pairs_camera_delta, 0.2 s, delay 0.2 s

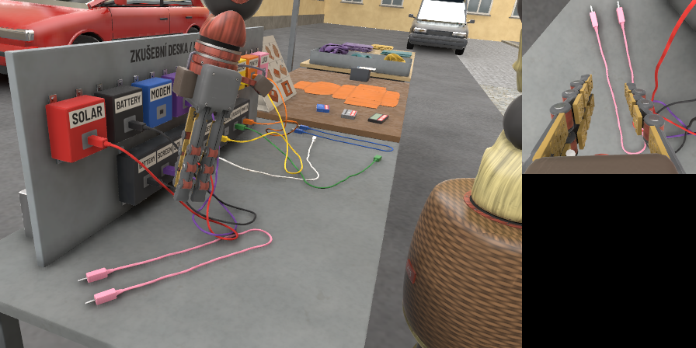R -113 10 627, -27 91 30, -44 -40 80, 40. Base. Camera 435, 8 -91 -39

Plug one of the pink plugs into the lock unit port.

position x=-75 y=+75 z=-31 rotation rx=+0.0 ry=-7.6 rz=-3.4 | base forward=+0 left=+0 turn_left=+0.0
